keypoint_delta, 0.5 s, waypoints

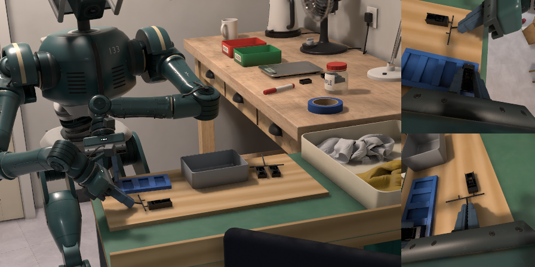R -216 708 1533, 68 71 19, 27 0 -96, 3. L -277 696 1655, 14 80 -58, -98 4 -19, 24. Base. Camera 1539, -2 33 94, 100 5 0

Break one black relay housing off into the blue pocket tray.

R500501499501499497499499505 L498514506527488491480489482 B500500500
